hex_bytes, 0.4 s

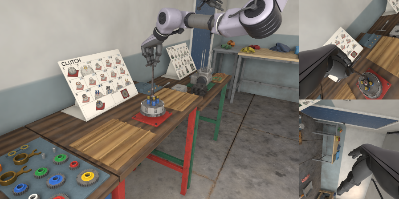R 501 -16 1595, 89 45 -1, 10 -16 98, 96, tips 15 -12 123, 26 105 124, 5 106 125, -16 106 122, -40 102 103. L 22 227 932, 0 100 0, 62 0 -79, 0, tips 17 -40 124, 21 -57 126, 5 -53 125, -12 -43 56, -28 -40 51. Base. Camera 492, 1 40 92, 100 -2 0

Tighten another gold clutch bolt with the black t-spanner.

8008008008008008000008008008008008008008008008008008008008008008007FE809801801800BA8FED7EF8028017F580E7F38007F0809800800800800800800800800800
